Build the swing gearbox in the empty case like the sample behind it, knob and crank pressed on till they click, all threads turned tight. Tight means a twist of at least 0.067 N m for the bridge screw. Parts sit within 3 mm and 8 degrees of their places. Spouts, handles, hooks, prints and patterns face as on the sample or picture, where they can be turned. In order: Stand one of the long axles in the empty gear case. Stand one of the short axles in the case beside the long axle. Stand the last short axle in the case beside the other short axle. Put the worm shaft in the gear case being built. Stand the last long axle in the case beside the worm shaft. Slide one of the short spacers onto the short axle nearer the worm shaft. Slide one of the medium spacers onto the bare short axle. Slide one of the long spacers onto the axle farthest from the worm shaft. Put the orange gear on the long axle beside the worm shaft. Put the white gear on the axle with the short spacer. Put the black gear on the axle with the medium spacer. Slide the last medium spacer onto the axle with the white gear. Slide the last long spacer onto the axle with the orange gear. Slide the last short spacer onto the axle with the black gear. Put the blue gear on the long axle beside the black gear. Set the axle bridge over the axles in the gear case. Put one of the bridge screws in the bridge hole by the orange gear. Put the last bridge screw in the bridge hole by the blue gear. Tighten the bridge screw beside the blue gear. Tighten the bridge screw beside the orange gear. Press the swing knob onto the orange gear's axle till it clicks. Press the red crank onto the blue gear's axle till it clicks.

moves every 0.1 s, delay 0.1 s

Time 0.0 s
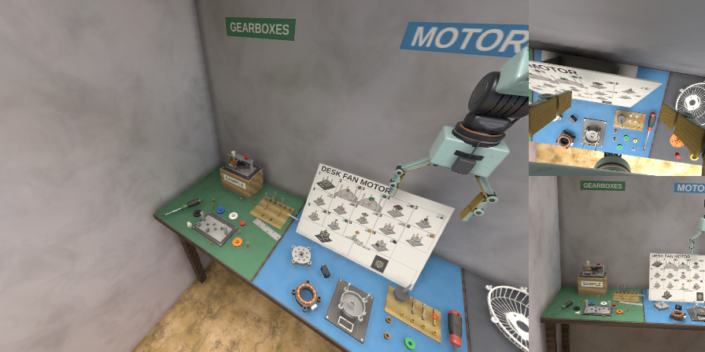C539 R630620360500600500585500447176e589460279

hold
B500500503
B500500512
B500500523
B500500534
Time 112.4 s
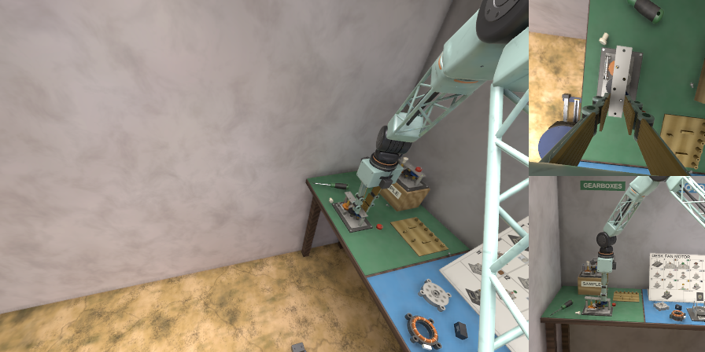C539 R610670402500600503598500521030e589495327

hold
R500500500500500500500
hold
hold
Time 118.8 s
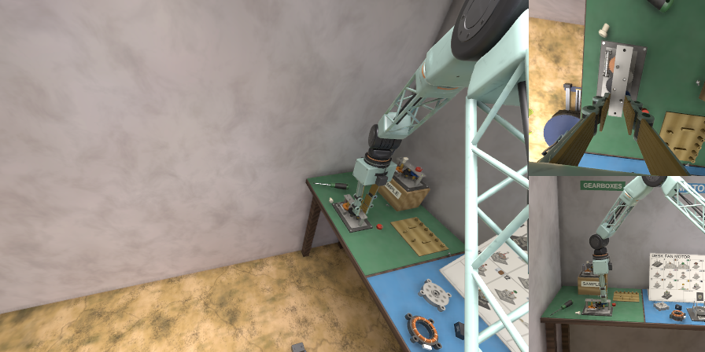C539 R610672402502600491598500522030e588501333

R500500501500500500510
R500500501500500500505
hold
hold
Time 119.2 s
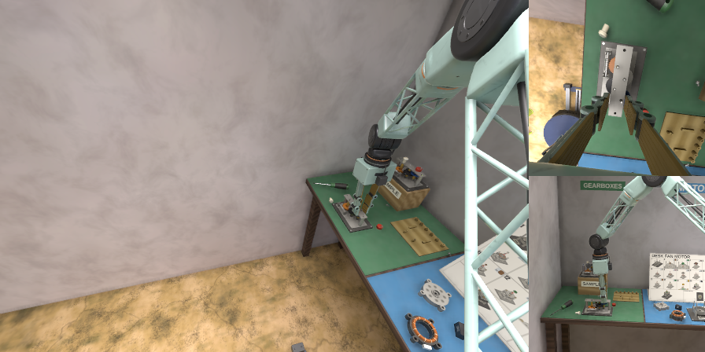C539 R610672403502600491598500522040e588501333

hold
hold
R500498500
R502489501500497500500
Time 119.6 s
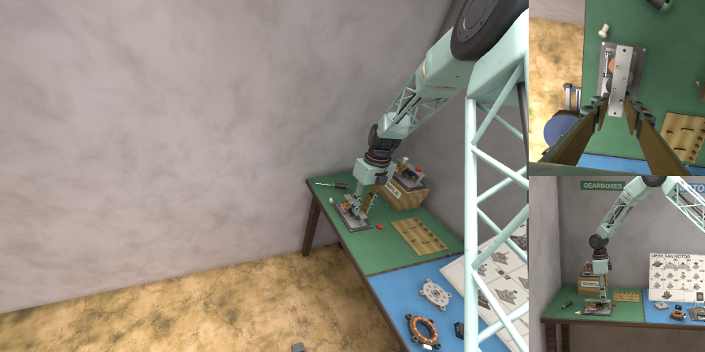C539 R610672403502600491598500522035e588501333

R506480503500493500480
R519481511501486501500
R532491519501479501500
R540501523500476501500
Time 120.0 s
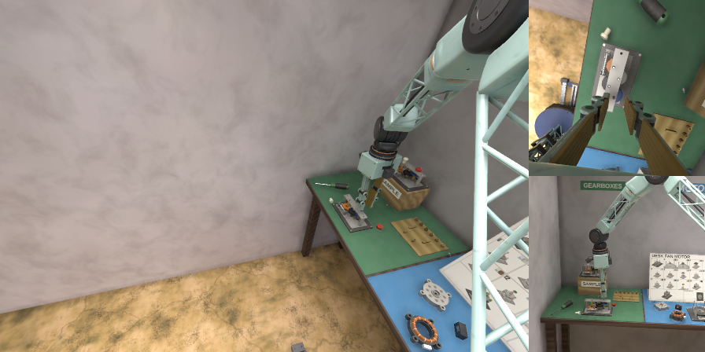C539 R616665406503600493593500538029e589498331

R540507524500475501500
R541511524501474500500
R540515524502474500500
R539517523502474499500
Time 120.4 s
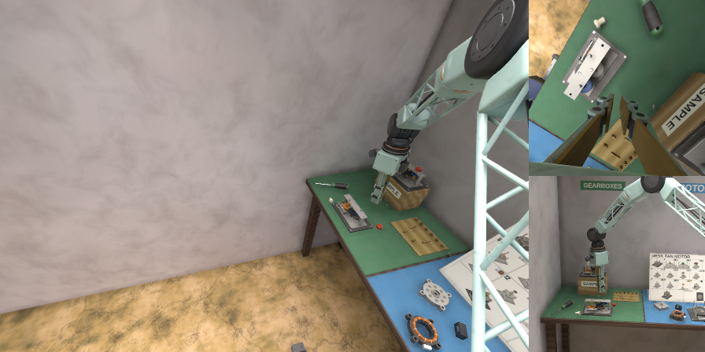C539 R634667416503600493571503570015e599507335

R540520523502474499500
R537523521502474499500
R534526519502475499500
R524526514502480498500
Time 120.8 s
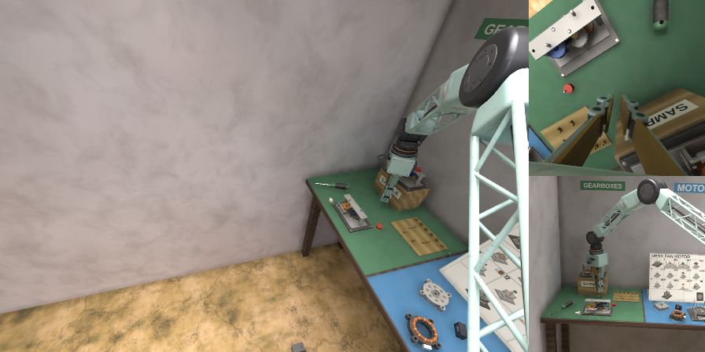C539 R650676426504600495539503592015e608521341

R514522509503486498500
R505512504503492498500
R502505501
hold
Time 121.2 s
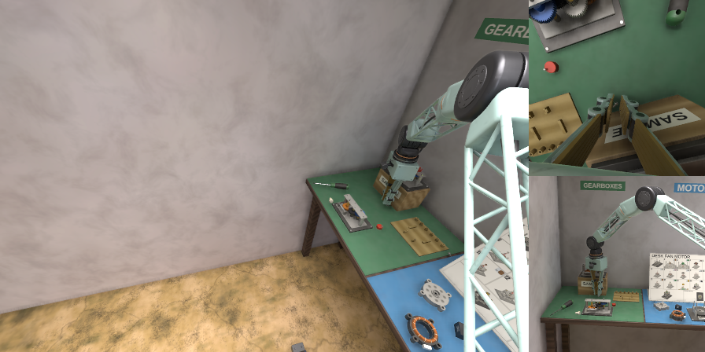C539 R655684429506600498521501598015e613529344

hold
R500507500500498499500
R500514499500497499500
R500516499500498500500
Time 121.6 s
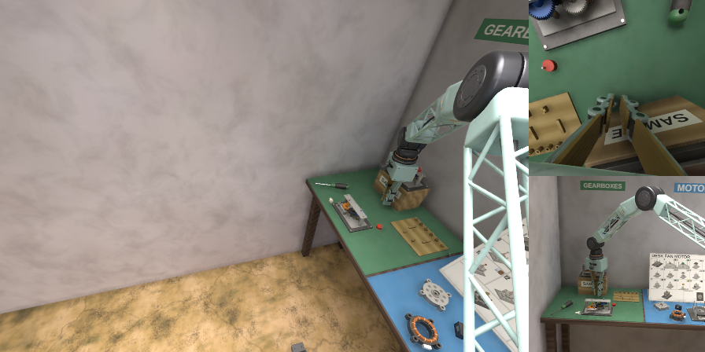C539 R656686429507600498520500598015e613529344

R500510500
R500505500
hold
hold
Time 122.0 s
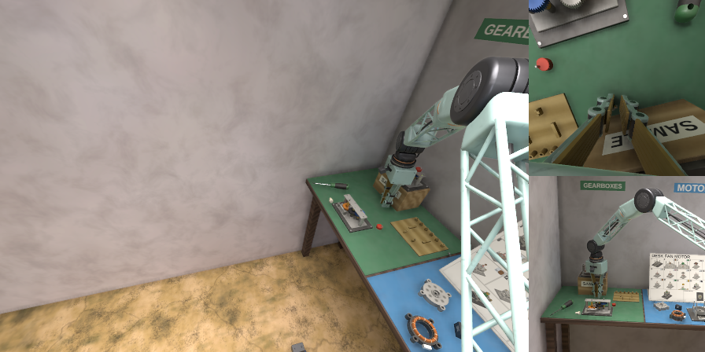C539 R656689429507600499518500598015e613532345

R500503500500500500493
hold
hold
hold
R500502500499500500497
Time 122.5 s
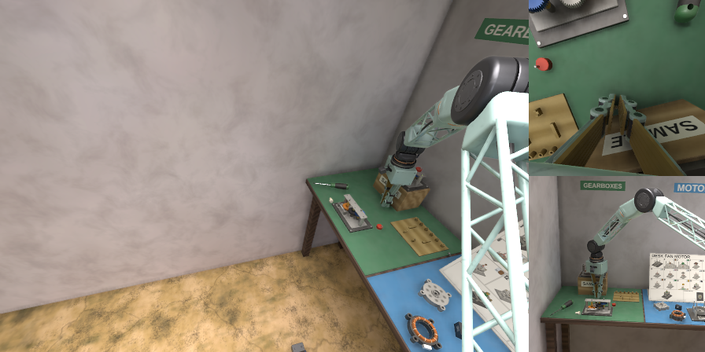C539 R656689429507600499518500598008e613532345

hold
hold
hold
R496500498
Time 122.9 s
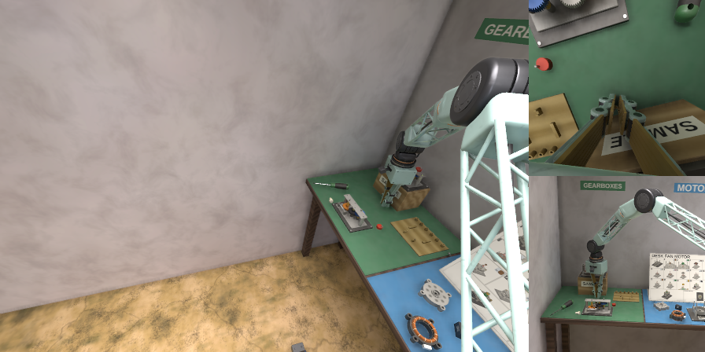C539 R656689429506600498518500598008e613532345

R492499496
R487499495
R486499495
R489500496
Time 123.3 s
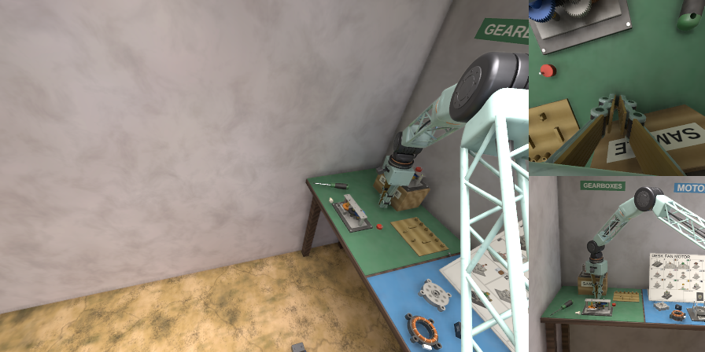C539 R652689427507600498518500598008e612530345

R494502497500500500513
hold
hold
hold
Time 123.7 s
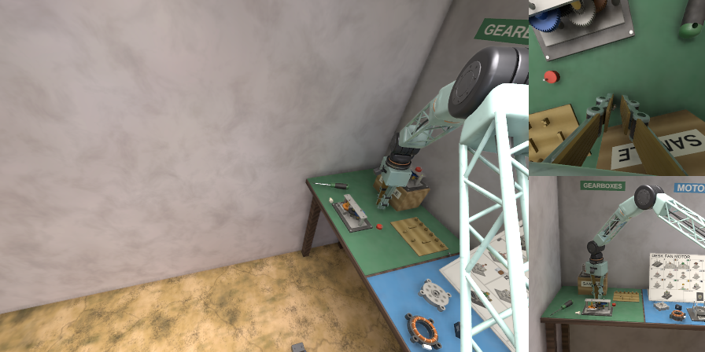C539 R649689426507600499518500598021e610528344

R500502500500501500500
R500498500500507501500
R501493501500514502500
R502492502501520503500
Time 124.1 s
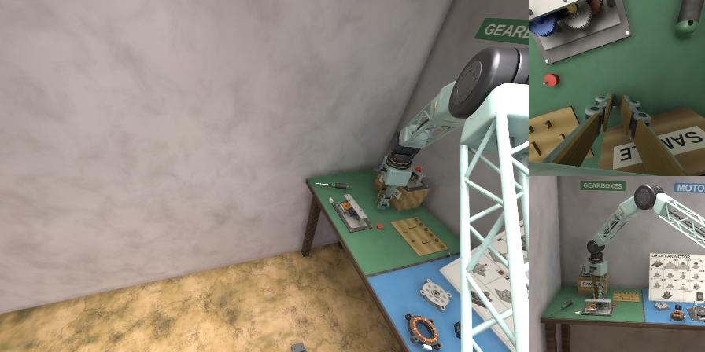C539 R649688426506600498526500597021e610528344

R502494502502524503500
R502497502502523503500
R501498502501518503500
R500499501500510502500
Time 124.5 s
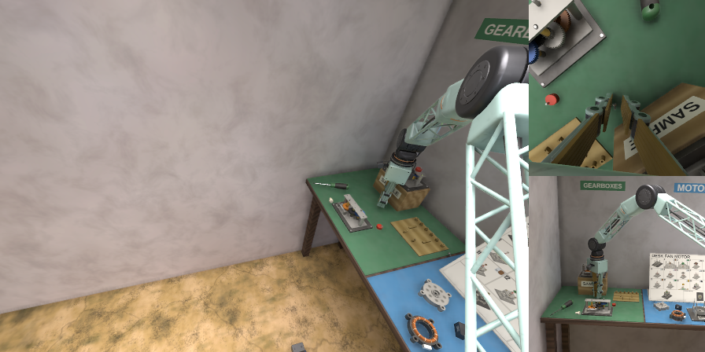C539 R650685427501600500556500583021e612527343

R500500500500503501500
R500500500
hold
R500501499500498500500
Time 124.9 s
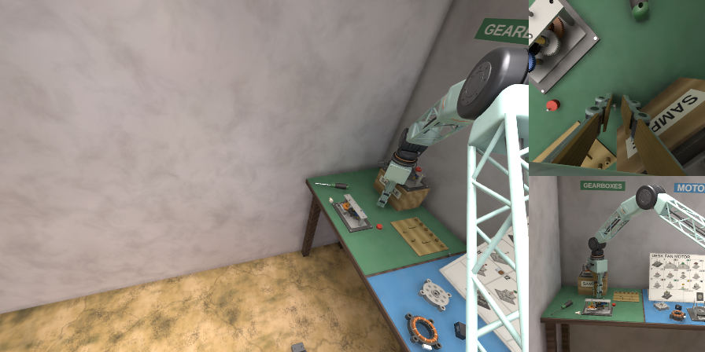C539 R650685427500600500561500579021e613528343

R499502497500487500500
R497505495500477500500
R497509496500480500500
R499512498500489500479
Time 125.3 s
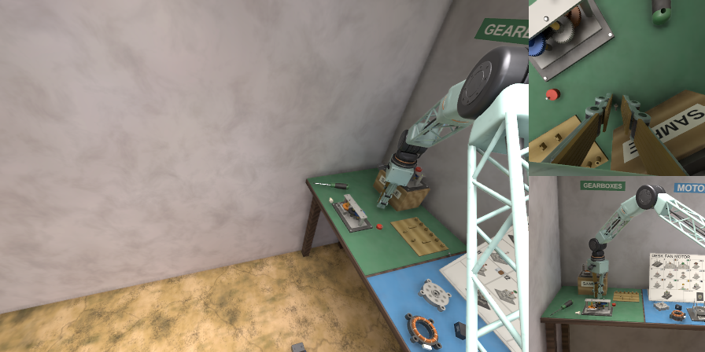C539 R649687426500600500542500591021e613528343

R500508500500496500500
hold
R500503500500500500500
hold
